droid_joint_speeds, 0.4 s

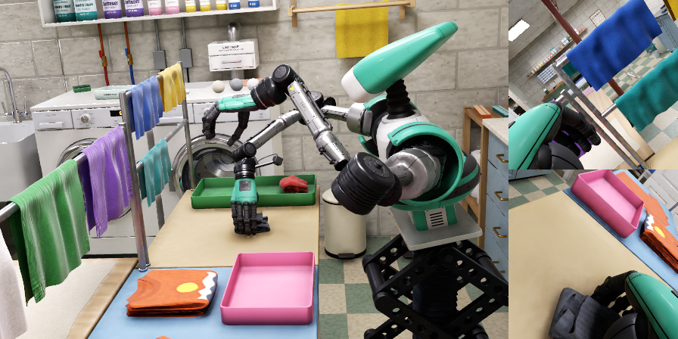R joints 110 46 -110 100 124 -49 -51, 485 -71 14, 0 1 -100, 1 100 1, 72, tips 15 2 125, 21 89 125, 4 91 125, -13 87 121, -27 87 109. L joints 111 59 -62 119 68 -78 48, 526 156 341, 41 -9 -91, -89 19 -42, 33, tips 15 -23 125, 21 -71 126, 4 -71 125, -13 -72 122, -27 -73 109. Torso joints 202. Base. Camera 369 1550 675, 6 -96 -29, -100 -4 -8

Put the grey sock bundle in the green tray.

[0.00, 0.00, 0.00, 0.00, 0.00, 0.00, 0.00, 0.58, 0.000, 0.030, 0.000, 0.000, -0.037, 0.000, 0.000, -0.031, 0.000, 0.000, -0.030, 0.000, 0.000, -0.030, 0.000, 0.00, 0.00, 0.00, 0.00, 0.00, 0.00, 0.00, 0.65, 0.000, 0.000, 0.000, 0.000, 0.000, 0.000, 0.000, 0.000, 0.000, 0.000, 0.000, 0.000, 0.000, 0.000, 0.000, 0.000, 0.000, 0.000, 0.000]
